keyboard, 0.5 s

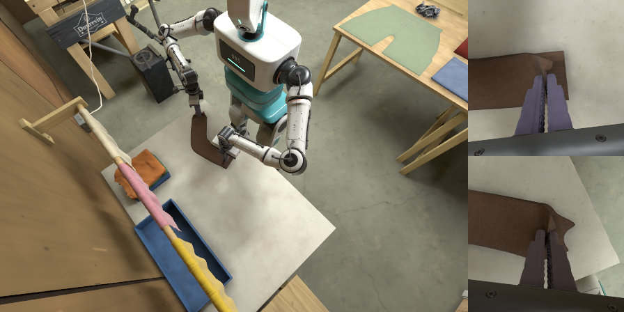R -241 1119 789, 0 99 -11, -4 11 99, 5. L -86 1119 509, -9 99 5, 85 10 -52, 5. Base. Camera 1152, -3 91 42, 100 4 0

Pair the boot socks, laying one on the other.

R> w5 z17 L> d5 s3 z16
